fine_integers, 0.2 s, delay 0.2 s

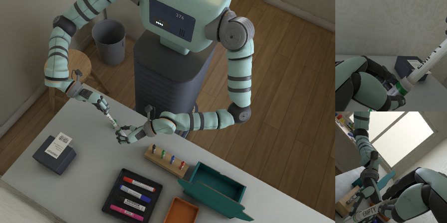R 461 -59 250, 1 51 -86, -6 86 51, 7, tips 13 28 104, 17 47 105, 3 48 105. L 471 8 145, 0 -85 -53, -100 0 0, 16, tips 12 -23 105, 19 -51 106, 3 -53 104. Base. Camera 799 304 1181, -44 -15 -89, -49 87 9
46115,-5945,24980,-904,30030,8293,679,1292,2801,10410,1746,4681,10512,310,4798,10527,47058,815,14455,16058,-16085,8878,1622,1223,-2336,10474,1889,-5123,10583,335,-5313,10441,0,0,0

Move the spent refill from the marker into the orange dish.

45986,-7143,27068,-918,30061,8317,0,1317,3611,10189,1706,4169,10320,355,4544,10393,47046,838,14473,16061,-16085,8878,100,1623,-4236,9874,1722,-3652,10020,289,-4901,10295,12,-1,0
